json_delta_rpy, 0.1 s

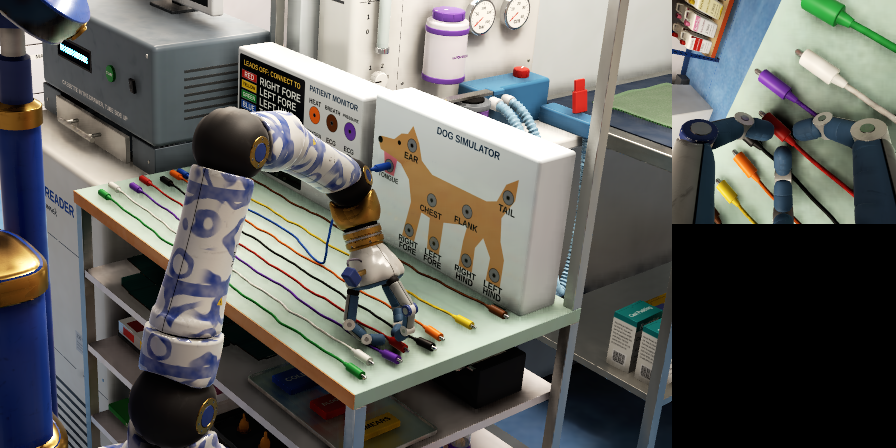R 454 29 7, 2 -50 -86, -4 86 -50, 21, tips 0 -19 133, 17 8 132, -16 8 132. Base. Camera -537 -1068 842, 57 72 -40, 80 -60 5

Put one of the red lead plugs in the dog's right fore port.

{"arm": {"position": {"x": 0.3, "y": 0.5, "z": -0.1}, "grip": 0.12, "thumb": {"thumb_x": 0.0, "thumb_y": 3.0, "thumb_z": 0.0}, "index": {"index_x": -2.8, "index_y": -1.7, "index_z": 0.4}, "middle": {"middle_x": 1.8, "middle_y": -1.2, "middle_z": 0.3}}}
